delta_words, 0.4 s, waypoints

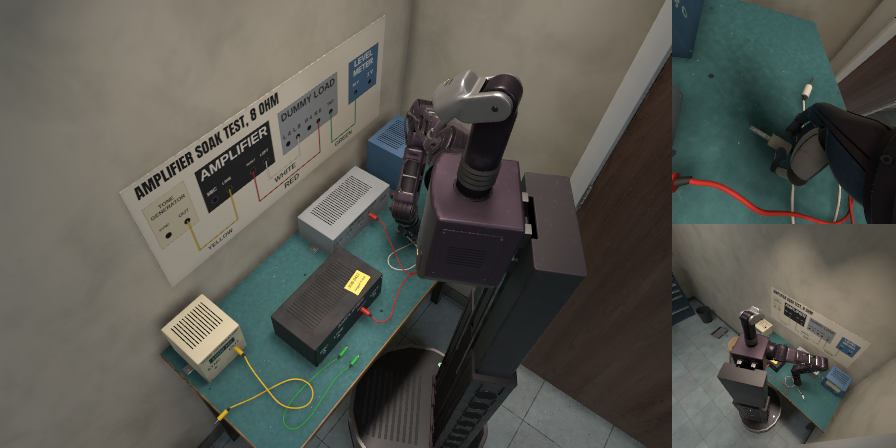R 203 1206 925, -36 92 14, 91 32 24, 3, tips 15 28 90, 16 50 92, 6 38 53, -8 35 47, -18 35 42. Base. Camera 1234, -1 78 63, 100 2 0

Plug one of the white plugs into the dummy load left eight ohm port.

R left 94 up 35 near 82 tipnear 7 ccw 31 tipleft 12 close 3t502516491i503484489m500500500r500500500l500500500 B500500500
